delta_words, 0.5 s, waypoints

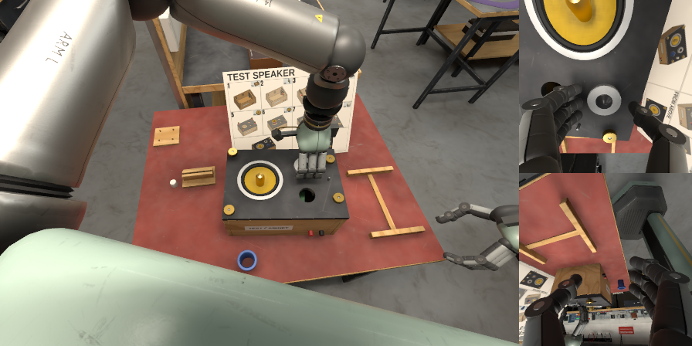R 429 510 147, -57 82 7, -12 1 -99, 70, tips 0 -45 145, 23 44 147, 0 43 147, -23 43 147. L 120 500 352, -1 100 0, -5 0 100, 68, tips 0 44 145, 23 -42 146, 0 -42 147, -23 -43 146. Base. Camera 1473, 0 85 53, 100 0 0

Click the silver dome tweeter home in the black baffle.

R right 0 open 1t500500500i500500500m500500500r500501500 L down 12 open 1i500500500m500500500r500500500 B500500500
